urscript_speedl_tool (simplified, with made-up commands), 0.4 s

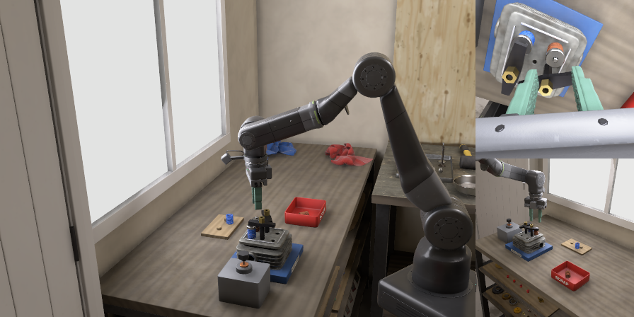R 37 599 1382, 0 100 0, -12 0 99, 37. Base. Camera 785, -1 31 95, 100 4 0

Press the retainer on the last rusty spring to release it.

speedl(in_tool([0.004, 0.002, 0.000, 0.00, 0.02, -0.18]), a=5)
rq_move(169)
set_base([0.000, 0.000, 0.000])
